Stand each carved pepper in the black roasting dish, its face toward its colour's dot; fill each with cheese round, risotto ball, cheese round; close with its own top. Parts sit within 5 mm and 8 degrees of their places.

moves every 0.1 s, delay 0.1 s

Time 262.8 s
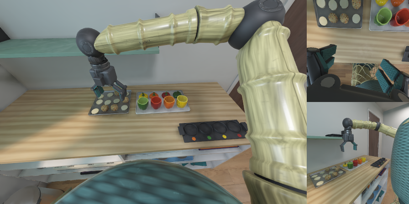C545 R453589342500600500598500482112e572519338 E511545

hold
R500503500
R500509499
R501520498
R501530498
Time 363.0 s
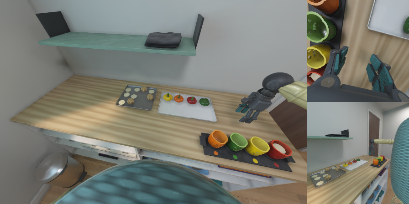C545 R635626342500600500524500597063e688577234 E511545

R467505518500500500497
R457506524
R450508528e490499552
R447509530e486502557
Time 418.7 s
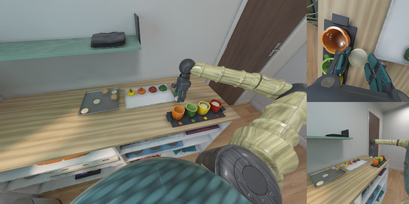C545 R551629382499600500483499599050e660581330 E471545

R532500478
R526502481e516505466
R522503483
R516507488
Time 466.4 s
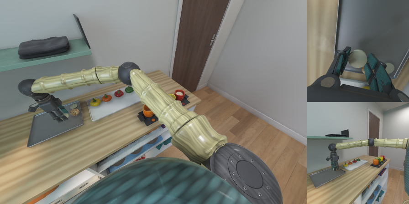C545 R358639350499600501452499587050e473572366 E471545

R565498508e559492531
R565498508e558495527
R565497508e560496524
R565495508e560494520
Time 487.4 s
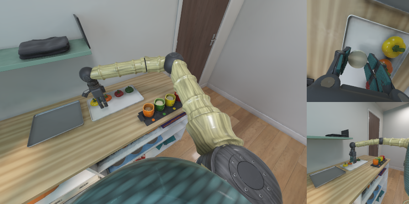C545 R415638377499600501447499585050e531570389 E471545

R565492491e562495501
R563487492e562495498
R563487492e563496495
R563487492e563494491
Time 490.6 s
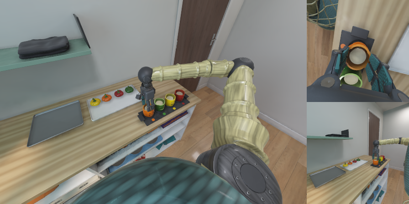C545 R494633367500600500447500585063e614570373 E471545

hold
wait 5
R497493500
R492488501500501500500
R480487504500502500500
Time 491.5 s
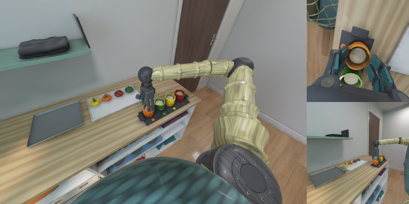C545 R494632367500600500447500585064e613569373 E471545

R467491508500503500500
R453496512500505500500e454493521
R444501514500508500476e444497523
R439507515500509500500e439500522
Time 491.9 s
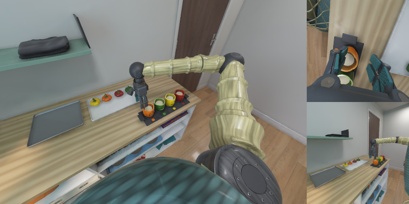C545 R480628371500600500451500587064e600566380 E471545

R438512515501509500500e439500518
R439515515501509501500e439502514
R439515516501508501500e440505511
R438515516501508501500e441508509
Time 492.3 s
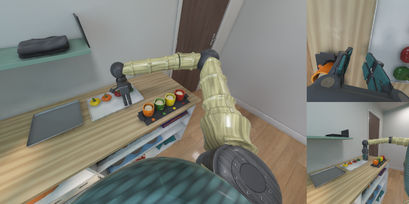C545 R454632377501600499463501593040e573565388 E471545

R438515515501509501500e440507505
R437508516501509501500e441505502
R438504516501509501500e441505499
R437501516501509501500e439501495
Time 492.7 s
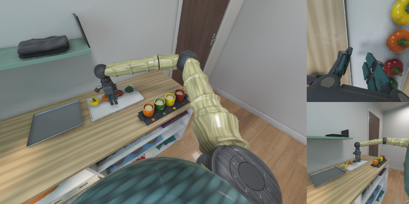C545 R427637384501600499476501597040e546568390 E471545

R439501515501509501500e441502492
R445499514501508501500e448504491
R451498513501507501500e453502489
R458500512501506501500e460504489
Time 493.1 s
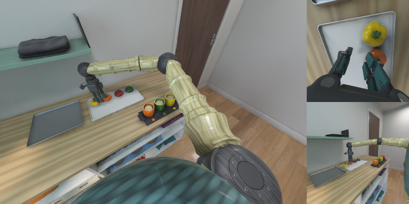C545 R401638390501600499488501599040e520570387 E471545

R464501510502506501500
R471499508502505501500
R477498506501503501500
R484497505501502501500
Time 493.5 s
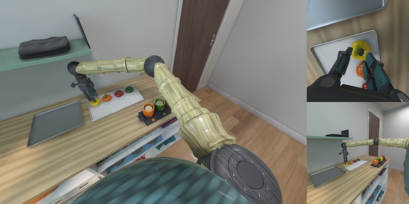C545 R384638394501600500497500600040e503571382 E471545

R491499504
R496499502
hold
hold
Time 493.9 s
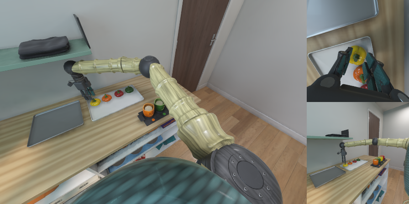C545 R379637396500600500499500600040e498571380 E471545

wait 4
R500500500
hold
hold
R501502497500490500500e501504501
R503505495500479500500
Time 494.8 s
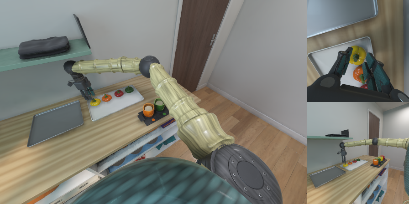C545 R380637396500600500499500600040e498570380 E471545

R503506494500473499500e504505501
R503505494500471499500e503506502
R502506494499470500500e503506502
R501507495499470500500e502505501
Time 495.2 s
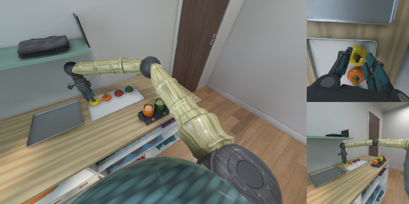C545 R381639394500600500462500593040e500573381 E471545

R501511497500471499500e500508500
R500509499500472500500e499505500
R500509499500477500500e500506501
R501507500500484500500e501507501
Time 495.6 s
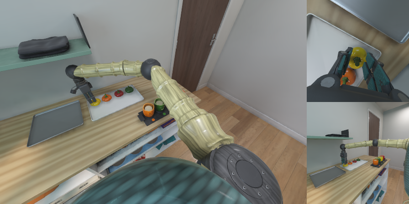C545 R381642393500600500426500567040e500574381 E471545

R500504501500492500500e499501500
R500504499500498500467e500502500
hold
hold
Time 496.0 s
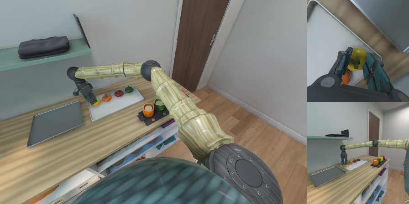C545 R381646393500600500417500555038e500577381 E471545

hold
hold
hold
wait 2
R500493500
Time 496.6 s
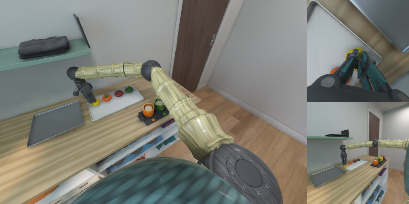C545 R381645393500600500417500555010e500577381 E471545

R501487498
R506483493500502500500
R512483488500505500500e514492505
R522488480500513500500e523493508
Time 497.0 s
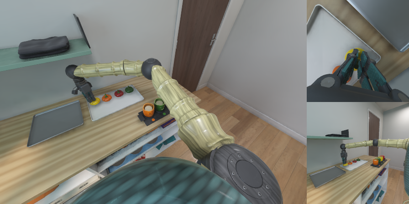C545 R382641391500600500417500556010e502574382 E471545

R531496474500521500500e531494510
R538499474499526500500e537495511
R540499479499527500500e536493509
R542500484499528499500e537494508
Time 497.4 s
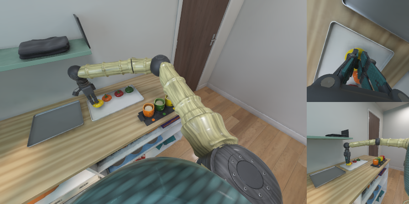C545 R395638382499600501436499577010e515571386 E471545

R543500489499528499500e538496507
R544499495499528500500e543497507
R545500499499527500500e542498505
R545497503499527500500e543495503
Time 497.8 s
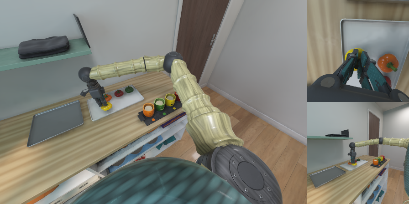C545 R413638377499600501473499596010e533569389 E471545

R545495505499527499500e543495501
R545489507500528499500e544494500
R545486507500528499500e545492498
R544483507500528500500e546491496
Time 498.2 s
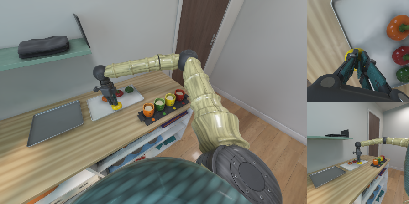C545 R433636379500600500514500599010e552567390 E471545

R544483507499528500500e545493494
R545483507499528499500e545491492
R545483507499528499500e545491490
R544482507500527499500e543494489
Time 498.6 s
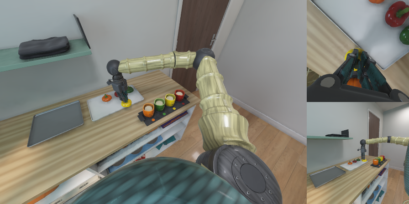C545 R452629382499600500553500585010e572563387 E471545

R544483507500527499500e545494487
R544485507500528500500e545495485
R545487507500528500500e543499484
R545491507499528499500e543501483
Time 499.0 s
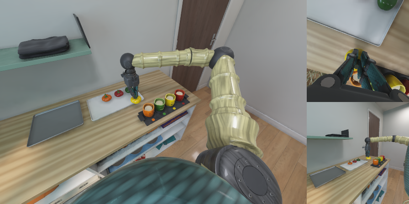C545 R472621385499600500583500556010e592560382 E471545

R544497507499527499500e541503482
R544499508500527499500e540506481
R544499507500527499500e541506479
R544499506500527500500e540507477
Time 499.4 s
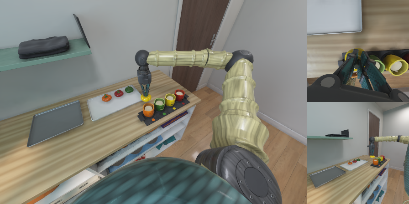C545 R491620388500600500598500518010e611562374 E471545

R544499507500528500500e538509476
R544499507500527499500e535508476
R543500506500527499500e535511475
R542499506500526499500
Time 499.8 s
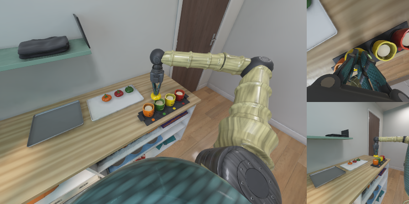C545 R511619391500600500597500476010e628566363 E471545

R542499506500525500500
R538500506500522500500
R533501504500518499500
R524504503500512499500
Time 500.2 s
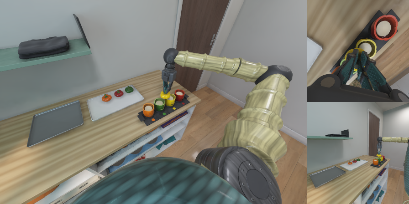C545 R529619394499600500581501442010e641570352 E471545

R517506503500507500500
R511507502
R506506500500501499500
hold
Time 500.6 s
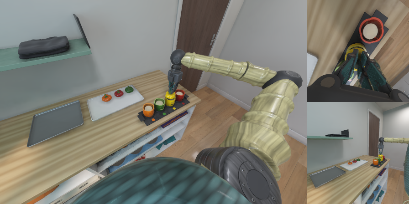C545 R538622396499600500573500432010e647573346 E471545

hold
hold
hold
hold
hold
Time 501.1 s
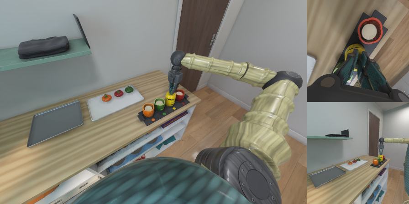C545 R539623395500600500573500432010e647573346 E471545

hold
R499499499
hold
hold
R499500500
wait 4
R499502501
R498504503
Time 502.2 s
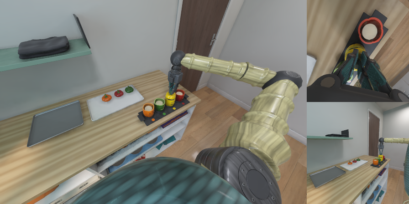C545 R538623395500600500573500432010e647573346 E471545

R499506502
R499506501
R500505500
R500503499
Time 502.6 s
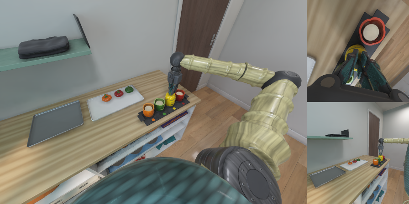C545 R538625396500600500573499432010e647573347 E471545

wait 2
R499499500
hold
R499499500500500500530
hold
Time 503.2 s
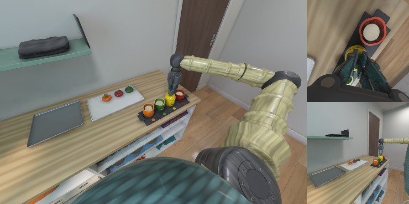C545 R538626396500600500573500432010e647574347 E471545

hold
hold
R500500499
hold
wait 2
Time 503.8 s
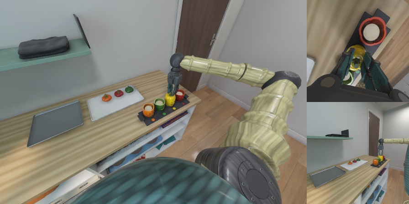C545 R538626396500600500573500432037e647574347 E471545

hold
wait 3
R499493500
R498486500
R495479500
